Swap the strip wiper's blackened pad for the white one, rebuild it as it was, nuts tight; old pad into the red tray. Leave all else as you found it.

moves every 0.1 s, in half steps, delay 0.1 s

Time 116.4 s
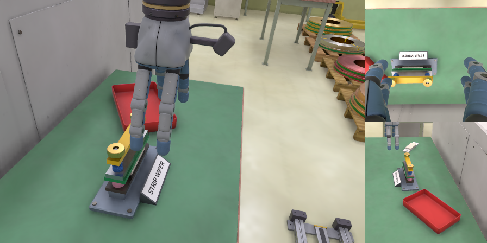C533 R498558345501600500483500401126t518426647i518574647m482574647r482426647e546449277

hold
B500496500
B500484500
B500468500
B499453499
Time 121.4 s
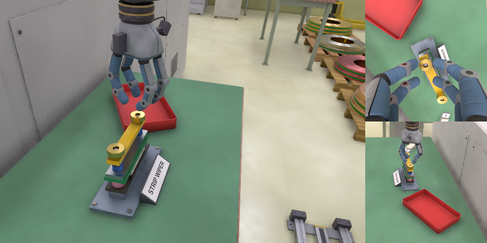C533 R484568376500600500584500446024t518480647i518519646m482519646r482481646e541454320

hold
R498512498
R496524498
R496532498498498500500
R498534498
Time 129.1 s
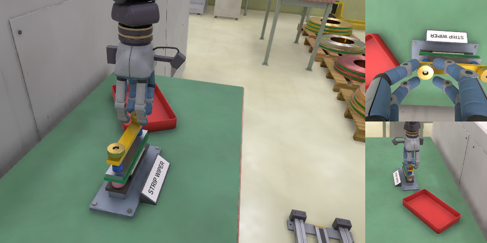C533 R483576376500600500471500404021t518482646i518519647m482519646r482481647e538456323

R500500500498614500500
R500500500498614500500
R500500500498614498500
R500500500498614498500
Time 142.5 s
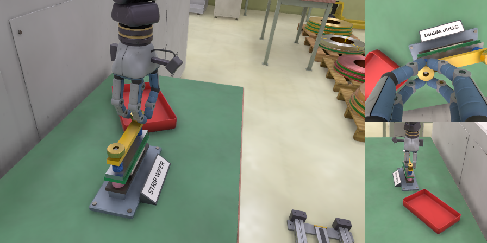C533 R483576376500600501480501402001t519492646i518509646m482508645r482491645e538456323

R500498498500386500500
R498500498500386502500
R498500498500408502500
R500500498500452500500
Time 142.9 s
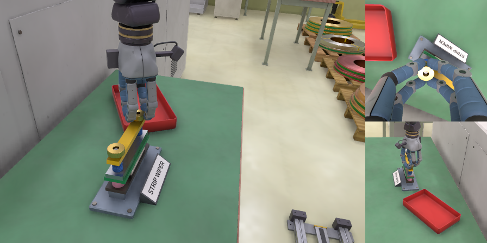C533 R483576376500600500547500411001t519492646i518509646m482508645r482491645e538456323

hold
R500498498500498500500
hold
hold
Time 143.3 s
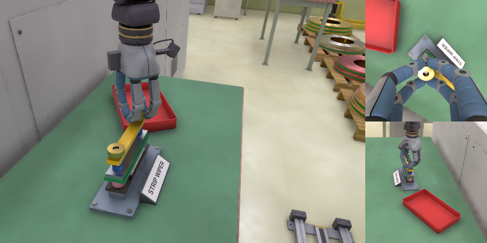C533 R483576376500600500558500418001t519492646i518509646m482508645r482491645e538456323

R498500498500504500500t499503499i500497499m500499499r500503499
R498500498500506500500t500499500i500499500m500499500r500501500
R500500498500512500500i500501500m500501500r500499500
R500500498498520500500t500499500
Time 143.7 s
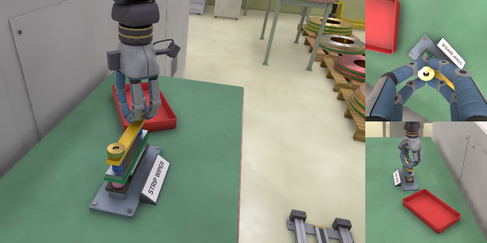C533 R483576376500600500556500417003t519491646i518510646m482509646r482491646e538456323

R500500498498538500500t500499500i500501500m500501500r500498500
R498500500500558500500i500502500m500502500
R498500500500584500500t499495500i500506500m500506500r500494500
R500500500498604500500t499491500i500509500m500510500r500491500
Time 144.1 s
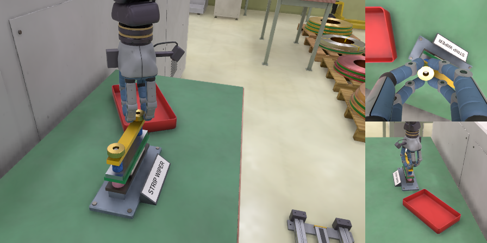C533 R483576376500600500520500402007t520489646i518512646m482511646r482489646e538456323

R500500498498614500500t499490500i500510500r500491501
R500500500498616500500t499493500i500505500m500504501r500495501
R500500500500614500500t500499500i500501500r500499501
R500500500500614500500t500502500i500498500
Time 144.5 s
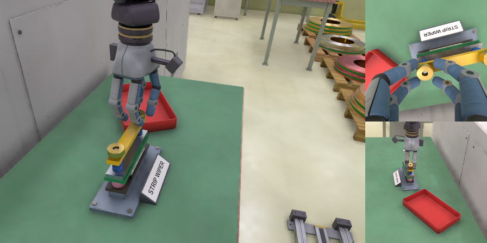C533 R483576376500600500444500417025t518479646i518520646m482519646r482481647e538456323

R500500498498614498500
R500502500498614500500
R500502502498614500500
R500500500500614500500
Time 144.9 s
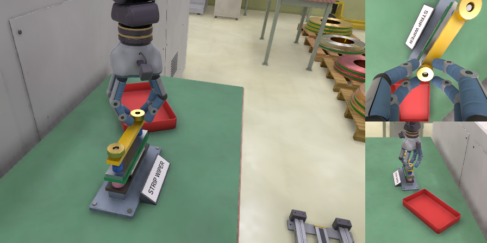C533 R483576376500600500404500473020t519482646i518518646m482518647r482481647e538456323

R500500500498614500500
R500500500498614500500
R500500500498614500500
R500500500500614498500
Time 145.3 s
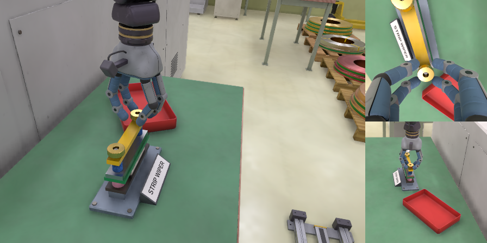C533 R483576376500600500413500550020t519482646i518518646m482518647r482481647e538456323

R500500500500614500500
R500500500500614500500
R500500500498616500500
R500500500498614500500
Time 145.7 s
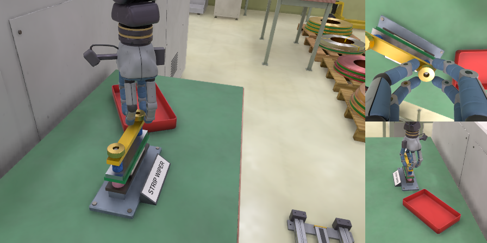C533 R483576376500600500485500599020t519482646i518518646m482518647r482481647e538456323

R500500500498614500500
R500500500500614500500
R500500500500614500500
R500500500500614500500
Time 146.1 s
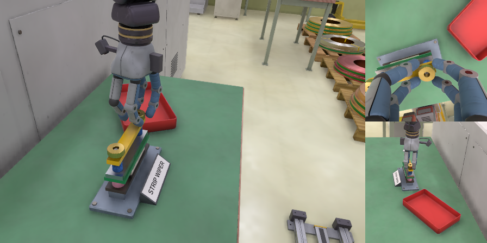C533 R483576376500600500561500579020t519482646i518518646m482518647r482481647e538456323

R500500500498614500500
R500500500498614500500
R500500500498614498500
R500500500498614498500
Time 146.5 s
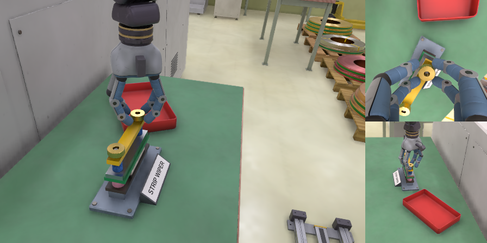C533 R483576376500600500599500512020t519482646i518518646m482518647r482481647e538456323

R500502500500614500500
R500500500500608500500
R500500500500570500500
R500500500500530500500
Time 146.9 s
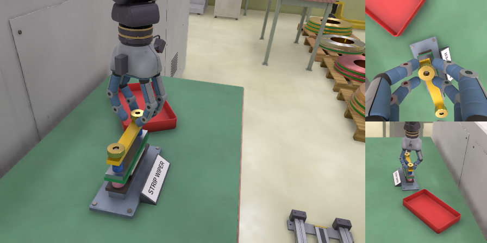C533 R483577376500600500584500446020t519482646i518518646m482518647r482481647e538457323

hold
hold
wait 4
R500502500
hold
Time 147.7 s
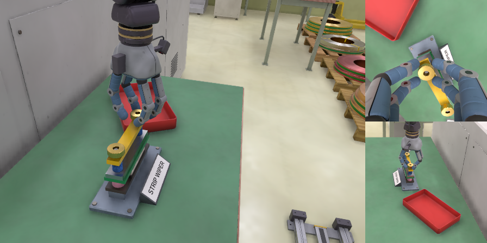C533 R483577376500600500583501444020t519482646i518518646m482518647r482481647e538456323

hold
hold
R500500500500490500500t500503500i500498500m500497500r500504500
R500500500500478500500t500504500i500496500m500495500r500505500
R500500500500458500500t500504500r500506500
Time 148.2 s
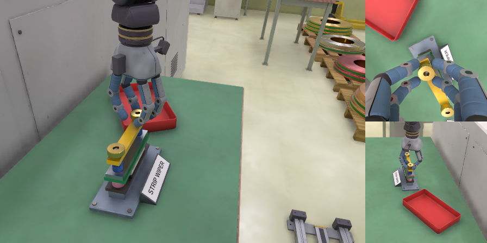C533 R483577376500600500585501447018t519483646i518517646m482517647r482483647e538457323

R500500500500438500500t500504500i500496500m500495500r500506500
R500500500500414500500t500504500i500496500m500495500r500506500
R500500500500398500500t500504500i500501500m500495500r500506500
R500498500502390500500t500499500i500501500m500495500r500506500
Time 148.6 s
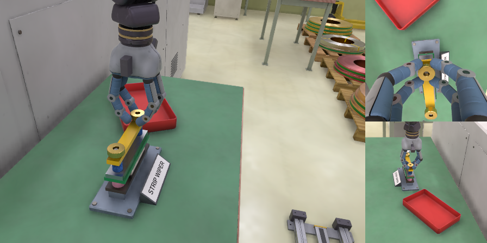C533 R483577376500600500599500484011t519488646i518514646m482512647r482489647e537457323

R500498500502386500500m500495500r500501499
R500500500502386500500m500494499
R500500500500386500500t500504499i500495498m500496497r500506497
R498500500500386502500t500508498i500491497m500493496r500510496
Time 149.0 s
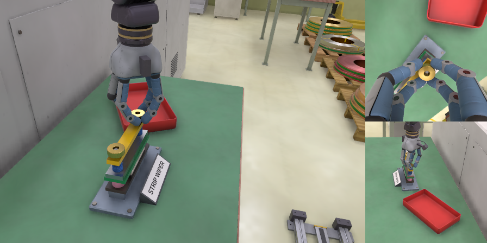C533 R483577376500600500581499558013t519487646i518516647m482507647r482492647e537457323

R498500502500386502500t500507498
R498498502502386502500
R498498502502386500500
R496498500500386500500
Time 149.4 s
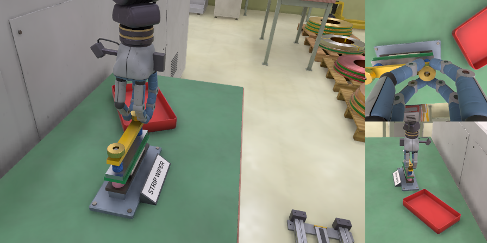C533 R484577376500600500505500600007t519491646i518513646m482507646r482494646e538456323

R496498500500386500500
R496498500500386502500
R496498500502386502500
R496498498502386502500
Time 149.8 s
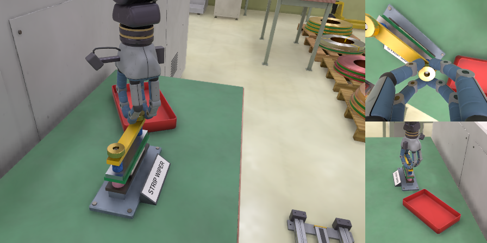C533 R484577376500600500440500580006t519491646i518513646m482507646r482494646e538457324

R496498498500386500500
R496498496500386500500
R496498496500386500500
R498498496500386502500
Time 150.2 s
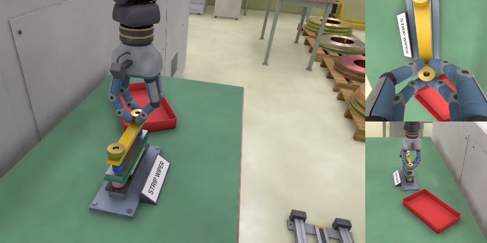C533 R484577376500600500400500503006t519490646i518512646m482507646r482494646e538457324

R498498496500386500500
R498498496502386500500
R498500496502386500500
R500498496500386500500
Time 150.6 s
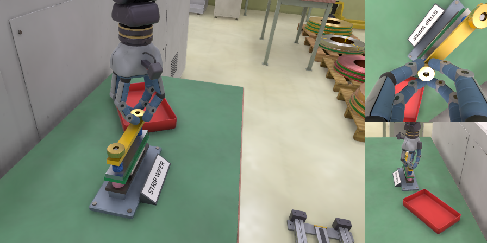C533 R483577376500600501428501430006t519490646i518512646m482506646r482494646e537457323

R500498496500386500500
R500498496500386500500
R500498496500386500500
R502500496500386500500
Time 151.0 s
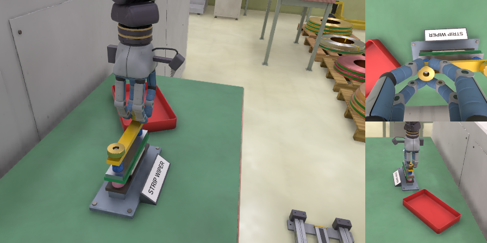C533 R483576376500600500500500400006t519490646i518512646m482506646r482494646e537457323

R502498498500394500500
R502498498500430500500
R500500498500470500500
hold
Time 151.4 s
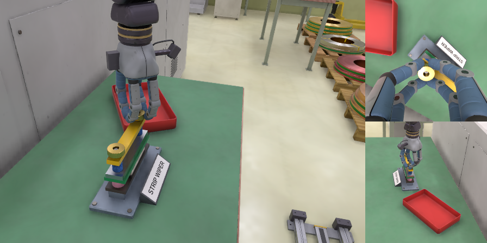C533 R483576376500600500555500417006t519490646i518512646m482506646r482494646e537457323

hold
R502498498500508500500r500508497
R502498498500516500500t499499499i500499499m500500499r500501499
R502500498498530500500t499489501i500509501m500513501r500488501
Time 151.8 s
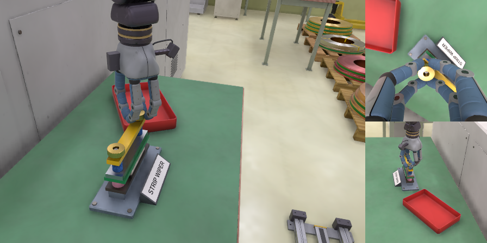C533 R483576376500600501556500417006t519490646i518512646m482506646r482494646e538456323

R500500500498546500500t499484501i500515501m500520501r500479501
R500500500500576500500t500484501i500516501m500521501r500478501
R500500500500600500500t500490500i500510500r500484500
R500500500498612500500t500497500m500506500r500494500
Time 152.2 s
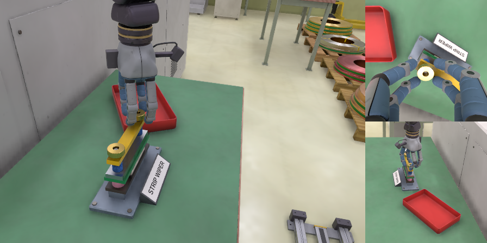C533 R483576376500600500518500402036t518473647i518526647m482525647r482475647e538456323

R500500502498616500500
R498500502500616500500
R498500502500616500500
R500500502498616500500
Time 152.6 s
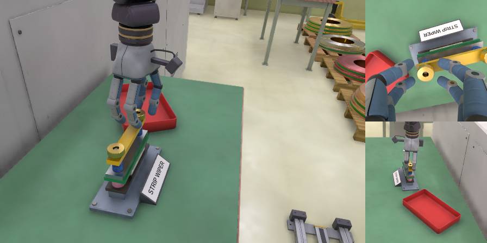C533 R483576376500600501442500419040t518472647i518528646m482528647r482471647e537457323

R500500504498616500500
R500500504498616500500
R502500504500616500500
R504500504500616500500
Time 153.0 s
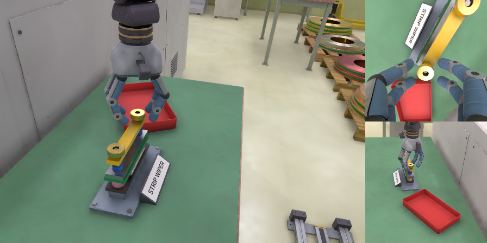C533 R483576377500600500401500487040t518472647i518528646m482528647r482472647e538457324

R506500503498614500500
R508500501498614500500
R508500499498616500500
R508500497498616498500
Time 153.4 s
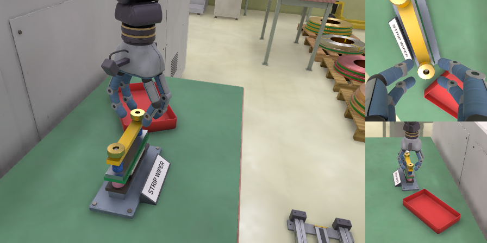C533 R484576377500600500422500562040t518472647i518528646m482528647r482472647e538456324

R509500495498616498500
R507500493500616500500
R505500491500616500500
R503502488500616500500
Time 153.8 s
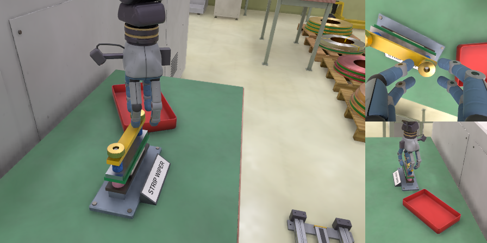C533 R486576376500600500491500600040t518472647i518528646m482528647r482472647e539456323

R500500486498616500500
R498500486498616500500
R494500487498616500500
R490500487500616498500
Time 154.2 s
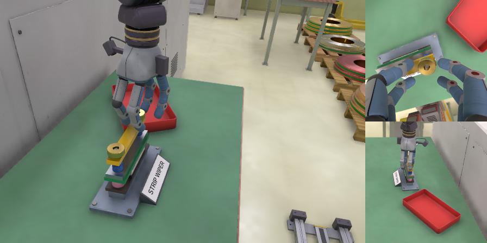C533 R486577373500600500567500575040t518472647i518528646m482528647r482472647e539455322

R487500489500616498500
R485500494500616500500
R484500498498616500500
R484500502498616500500
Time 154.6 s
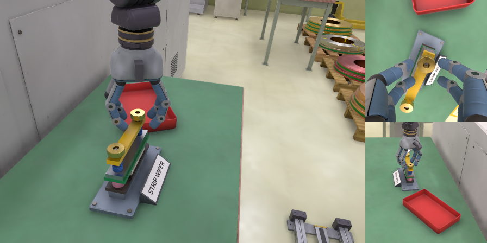C533 R483577371500600500600500503040t518472647i518528646m482528647r482472647e538455321

R484502504498608500500
R490500503500570500500
hold
hold
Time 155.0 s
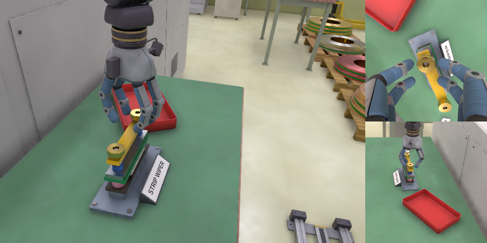C533 R481577372500600500584500445040t518472647i518528646m482528647r482472647e537456322

R500500500500500500500
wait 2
Rt500503500i500499501m500498500r500503500
Rt500506500i500495501m500495500r500506500
Ri500492500m500495500
Rt500506500i500494500m500495500r500506500
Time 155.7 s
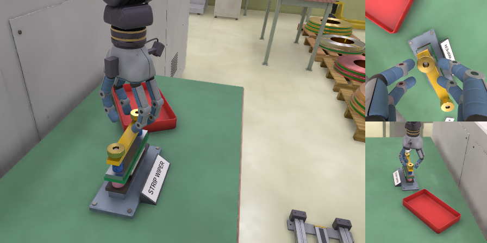C533 R481577372500600500583500445036t518475647i518527647m482527647r482474647e537456322

Rt500505500i500494500m500495500r500506500
Rt500501500i500499500m500495500
Rt500505498i500493498m500495498r500505498
Rt500509496i500487495m500490496r500510496
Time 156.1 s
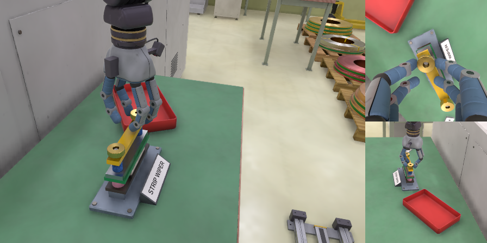C533 R481577372500600500583500445028t518479647i518522647m482520647r482481647e537456322

Rt500513495i500482493m500487494r500514494
R502500498500490500500m500489496
R504500498500478500500t500513496i500482494m500492498r500508497
R506500497500458500500r500503499
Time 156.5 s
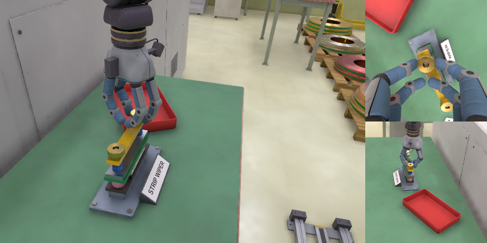C533 R481577372500600500586500449024t518480647i518520646m482508642r482494642e537456322

R510500497500440500500m500498500
R514498496502414500500t500512496i500484495m500499500r500501500
R516498498502394500500t500510497i500486496m500502501r500498501
R516500502502384500500t500508497i500488496m500504501r500497501
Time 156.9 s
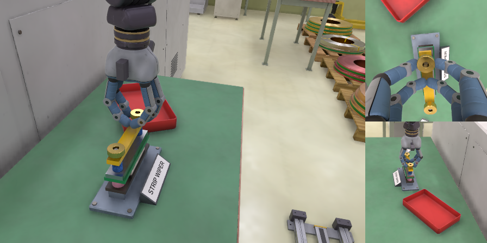C533 R483577371500600500600500495024t518480647i518521647m482507642r482493642e538455321

R517500506500382500500t500507498i500490497m500505502r500495502
R515498510500382500500t500506498i500491497m500506502r500495502
R514498513500382500500
R510500515502382502500i500490497m500502500
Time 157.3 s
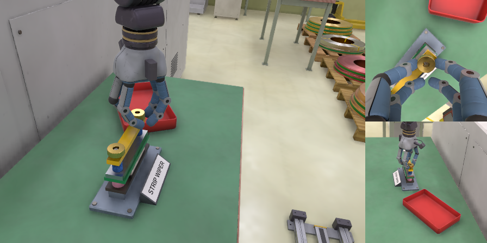C533 R486577373500600500572500569025t518480647i518521647m482513644r482489644e540455321

R506500517502382502500t500508497i500488496m500498499r500501499
R504498518500382500500i500486496m500496499r500503499
R500498518500382500500t500509497i500485495m500496498r500504498
R496498519502382500500t500510497i500484495m500496499r500504499
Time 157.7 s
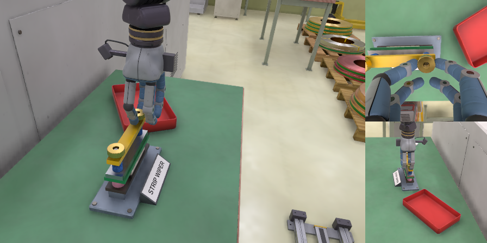C533 R488576376500600500498500600025t518480647i518521647m482512644r482489644e540455323

R492500517502382500500i500485495
R487500514500382500500t500509497i500486495m500499500r500501500
R485500512500382500500i500488496m500502501r500498501
R485500508500382502500t500507497i500490497m500504501r500496501
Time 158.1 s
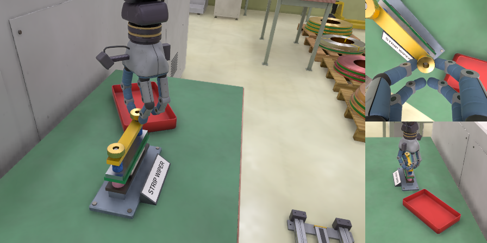C533 R486576379500600500425500566025t518480647i518521647m482509643r482492643e539457325

R482498504502382502500t500506498i500491498m500505502r500495502
R482500500502382500500i500492497m500504501
R482500498502382500500t500508498i500489497m500501500r500501500
R481500494500382500500t501510496i500487495m500496498r500504498
